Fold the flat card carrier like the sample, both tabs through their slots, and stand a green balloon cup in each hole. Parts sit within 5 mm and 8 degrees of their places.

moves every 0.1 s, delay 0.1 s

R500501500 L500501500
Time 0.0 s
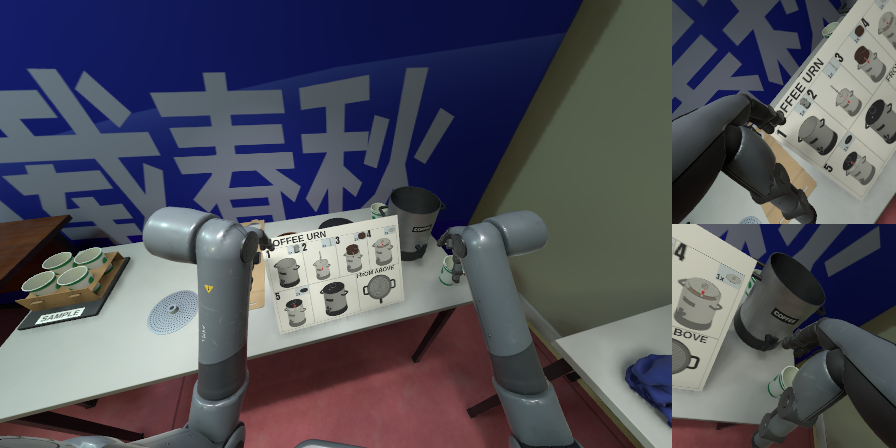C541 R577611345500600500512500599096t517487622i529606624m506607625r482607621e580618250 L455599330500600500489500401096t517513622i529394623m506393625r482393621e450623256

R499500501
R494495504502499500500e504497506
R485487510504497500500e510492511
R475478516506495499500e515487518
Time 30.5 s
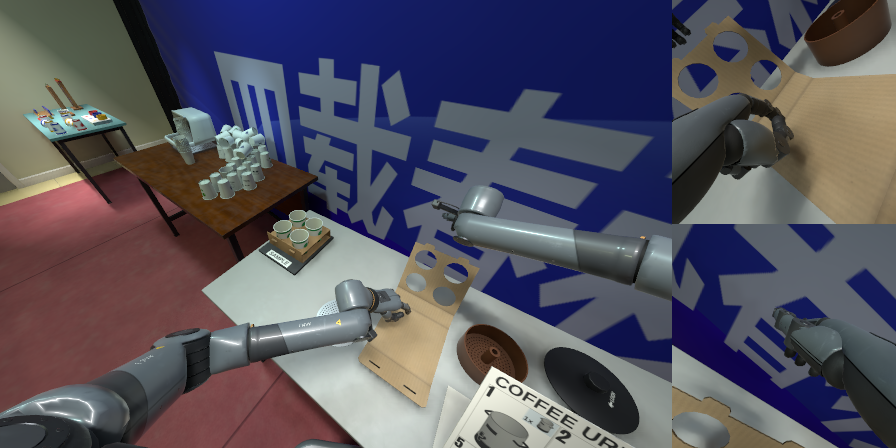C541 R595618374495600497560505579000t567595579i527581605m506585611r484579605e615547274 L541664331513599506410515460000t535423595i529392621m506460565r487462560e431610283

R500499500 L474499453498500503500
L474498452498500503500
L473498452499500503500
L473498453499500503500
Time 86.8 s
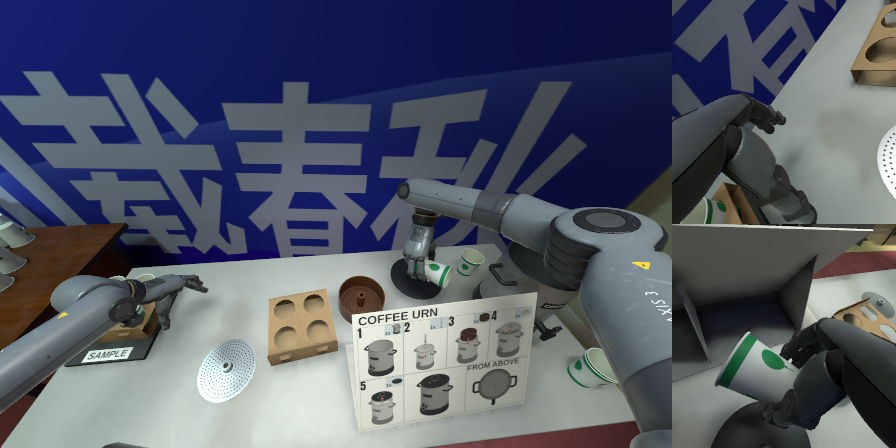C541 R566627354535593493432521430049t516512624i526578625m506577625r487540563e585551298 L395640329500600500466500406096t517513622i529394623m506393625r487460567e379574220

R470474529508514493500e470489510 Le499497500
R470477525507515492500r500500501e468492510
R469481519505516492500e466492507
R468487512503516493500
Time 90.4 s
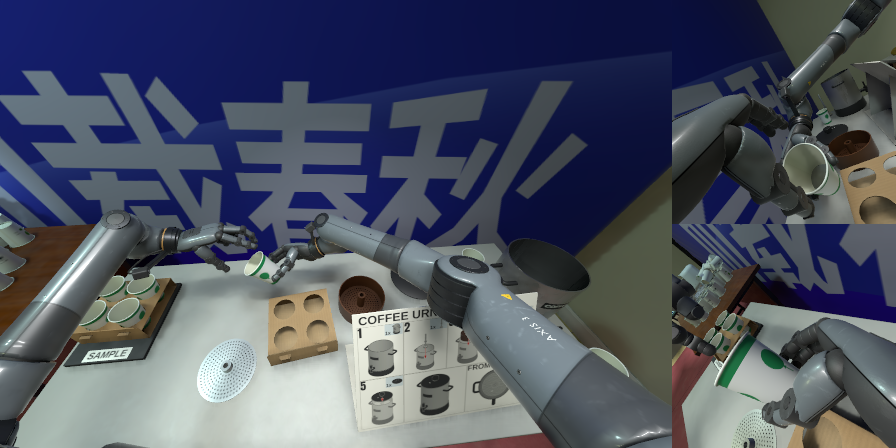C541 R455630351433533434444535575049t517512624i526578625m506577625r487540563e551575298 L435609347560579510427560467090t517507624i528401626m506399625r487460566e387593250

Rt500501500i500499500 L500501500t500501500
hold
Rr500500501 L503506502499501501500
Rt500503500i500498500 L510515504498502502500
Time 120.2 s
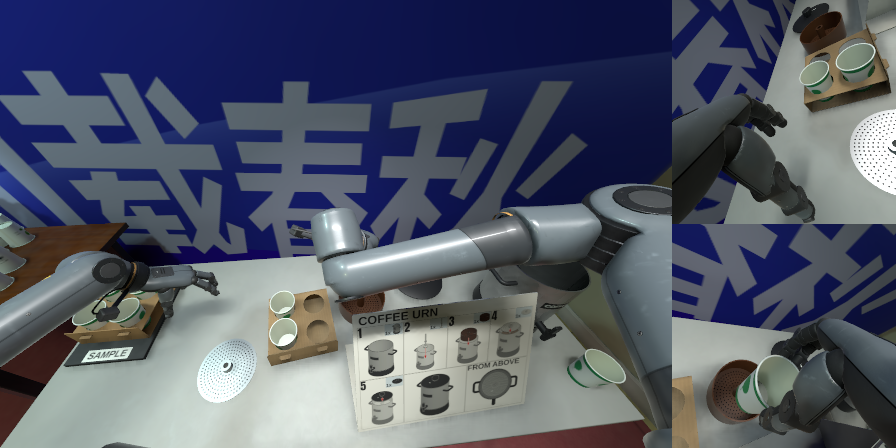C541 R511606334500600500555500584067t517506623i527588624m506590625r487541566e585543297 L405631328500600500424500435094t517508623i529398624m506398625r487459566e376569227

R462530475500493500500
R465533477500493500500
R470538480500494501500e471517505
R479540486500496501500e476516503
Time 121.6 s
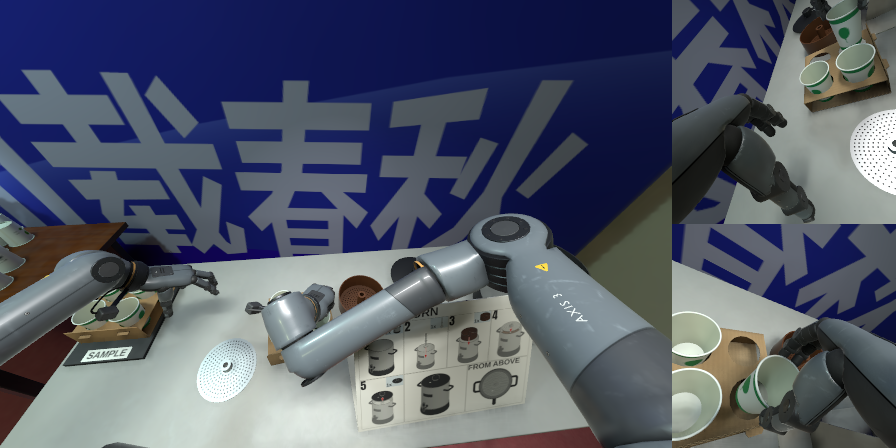C541 R489635320500600500542500591067t517506623i527588624m506590625r487541566e563558303 L405631328500600500424500435094t517508623i529398624m506398625r487459566e376569227

hold
hold
R499509501499500498500
R498519501498500495500
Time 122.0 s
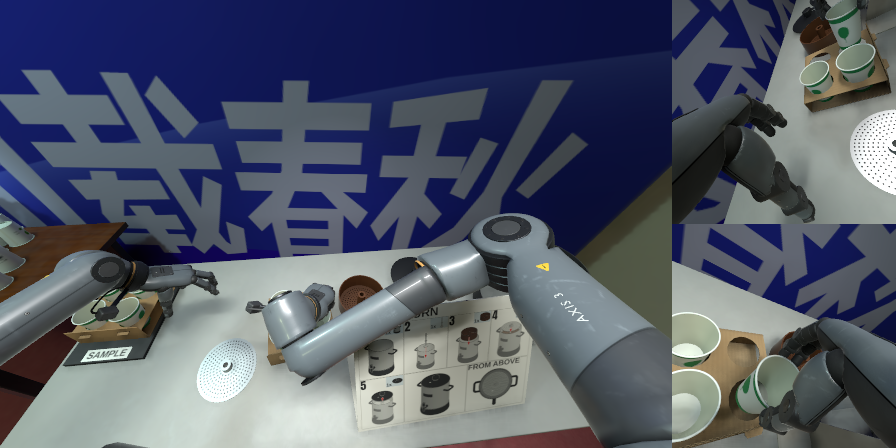C541 R489635320501600500542500591067t517506623i527588624m506590625r487541566e563558303 L405631328500600500424500435094t517508623i529398624m506398625r487459566e376569227

R499526501
R499529501
R500526500e494508498
R501519499t500501500m500500499
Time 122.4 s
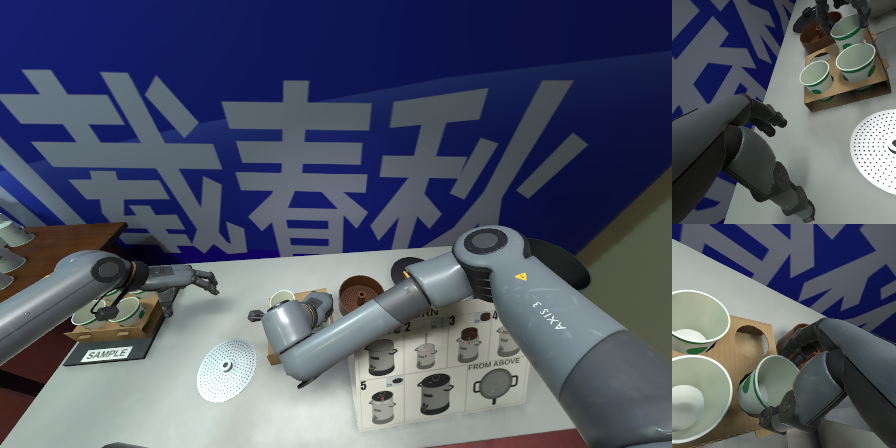C541 R489646320505600498542500591067t517506623i527588624m506590625r487541566e559564302 L405631328500600500424500435094t517508623i529398624m506398625r487459566e376569227

R500510500i500499500m500499500
Rt500499500i500501500m500501500
R500501500t500498500i500502500m500502501
Rt500498500i500503500m500503500
Rt500497500i500503500m500503500
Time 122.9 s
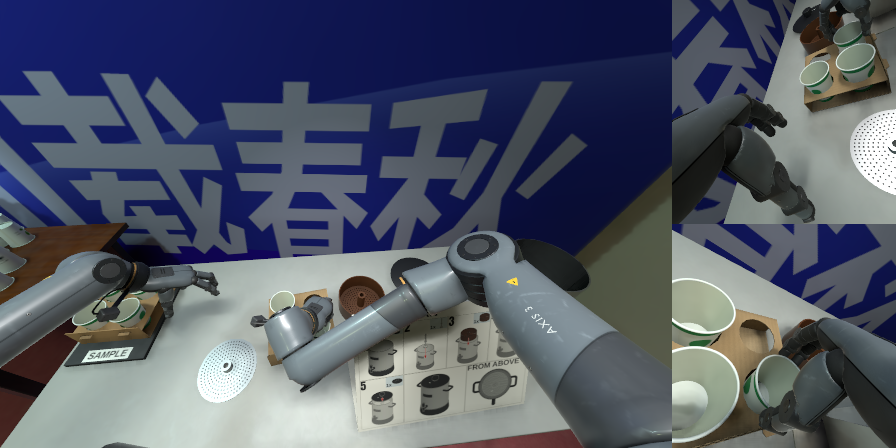C541 R489650320505600498542500591068t517505623i527589624m506590625r487541566e558566302 L405631328500600500424500435094t517508623i529398624m506398625r487459566e376569227

Rt500493500i500505500m500505500
Rt500489500i501508500m500509500r500500501
Rt500491500m500507500
Ri500505500m500503500
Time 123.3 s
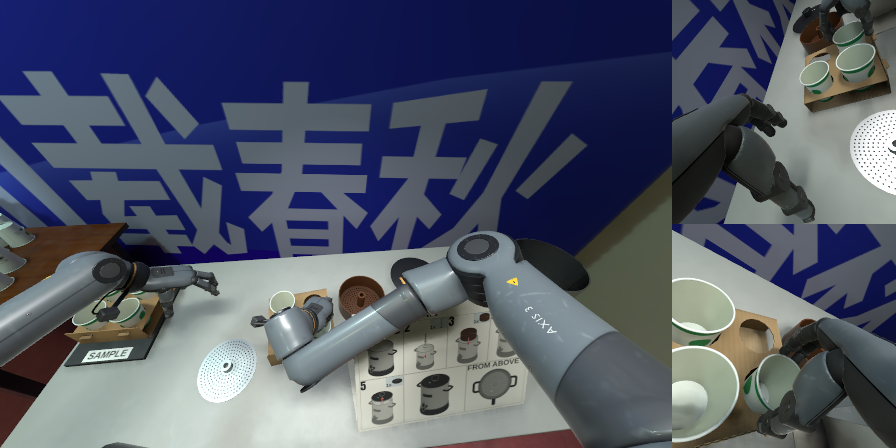C541 R489650320505600498542500591081t517498623i528595625m506596625r487541566e558566302 L405631328500600500424500435094t517508623i529398624m506398625r487459566e376569227

Rt500499500
hold
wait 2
R500485500t500499500i500501500m500502500
R501469501
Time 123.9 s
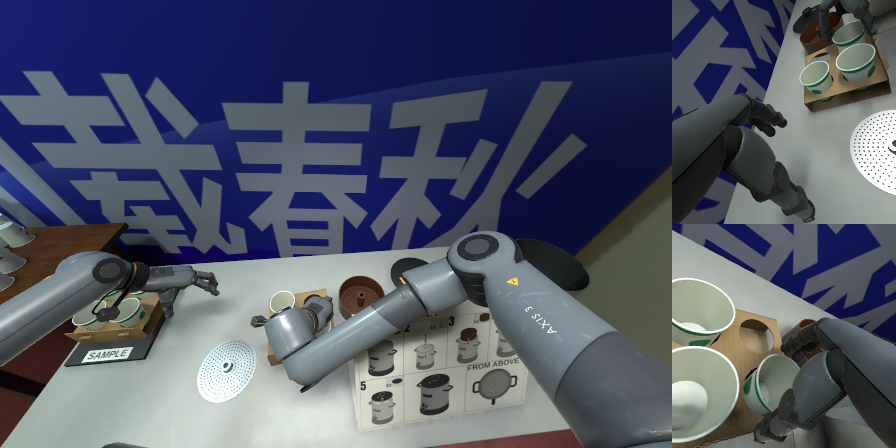C541 R489649320505600498542500591090t517493623i528600625m506600625r487541567e558566301 L405631328500600500424500435094t517508623i529398624m506398625r487459566e376569227

R505458502500500501500e514474504
R511452504501501502500
R520453509501503503500
R529459513501504503500
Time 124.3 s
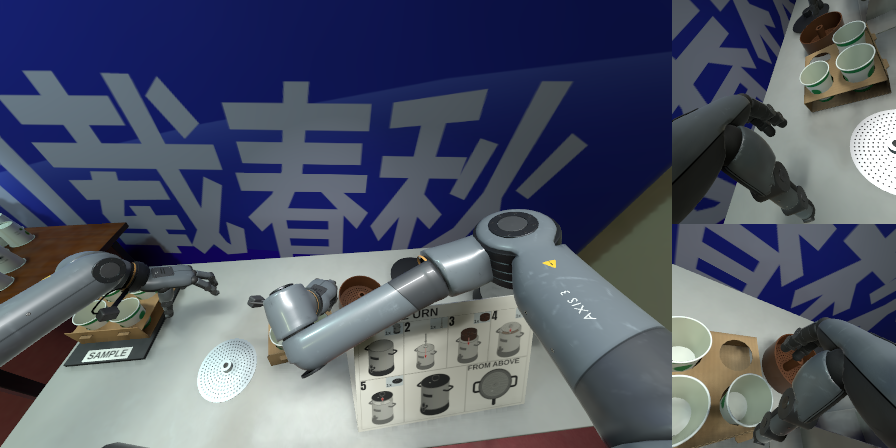C541 R492629322502600500543500590093t517492623i529601625m506601625r487541567e565556303 L405631328500600500424500435094t517508623i529398624m506398625r487459566e376569227

R536467518500505501500e538477492
R542474521500506500500e536478488
R545480522500507500500e538483485
R546485523500507500500e536485483
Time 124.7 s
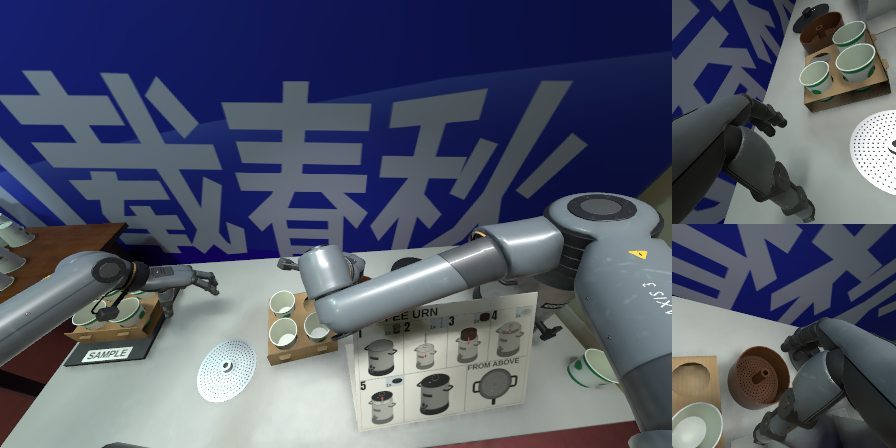C541 R509615330500600500550500587093t517492623i529601625m506601625r487541567e581547299 L405631328500600500424500435094t517508623i529398624m506398625r487459566e376570227

R548490523500507499500e533487482
R549491523500507499500e532488480
R550493521500507500500e530491478
R550493519500507500500e528491477
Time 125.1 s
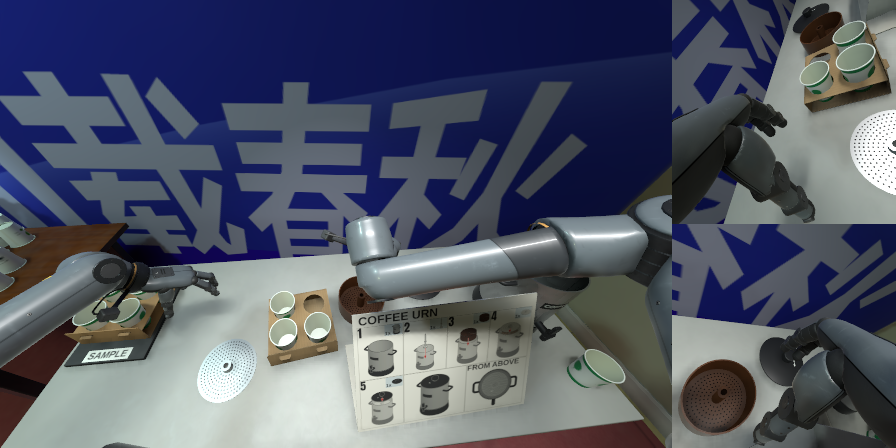C541 R530610340500600500559500581093t517492623i529601625m506601625r487541567e597542291 L405631328500600500424500435094t517508623i529398624m506398625r487459566e376569227

R551492516500507499500e526490476
R552492513500507499500e524491475
R553491510500507500500e524491472
R554491506500507500500e523491470
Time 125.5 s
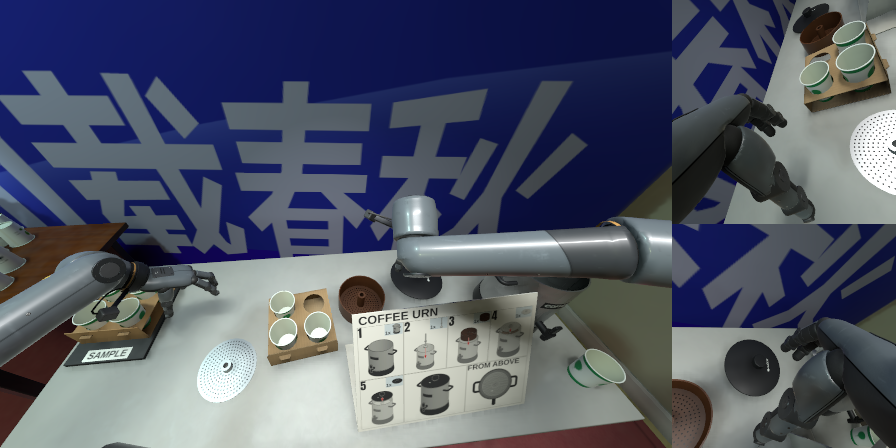C541 R553606346500600500567500574093t517492623i529601625m506601625r487541567e609538280 L405631328500600500424500435094t517508623i529398624m506398625r487459566e376569227

R554491501500507500500e520490469
R553490498500507499500
R552489494500507499500
R552488491500506500500
